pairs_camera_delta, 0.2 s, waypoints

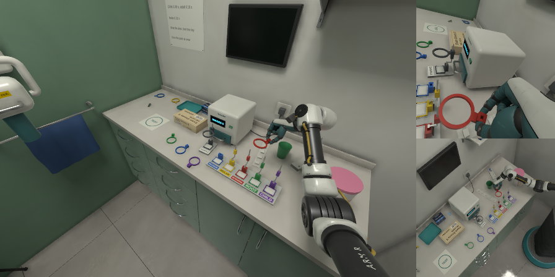R 277 4 743, -32 73 60, -26 -68 69, 4, tips 15 32 124, 16 58 126, 7 45 63, -11 43 56, -22 42 51. Base. Camera 669, 0 -77 -64

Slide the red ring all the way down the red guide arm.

position x=-45 y=-2 z=-12 rotation rx=+0.4 ry=-9.6 rz=-11.1 grip=-4 thumb thumb_x=+2 thumb_y=+11 thumb_z=-3 index index_x=+2 index_y=-11 index_z=-4 middle middle_x=+0 middle_y=+0 middle_z=+0 ring ring_x=+0 ring_y=+0 ring_z=+0 little little_x=+0 little_y=+0 little_z=+0 | base forward=+0 left=+0 turn_left=+0.0
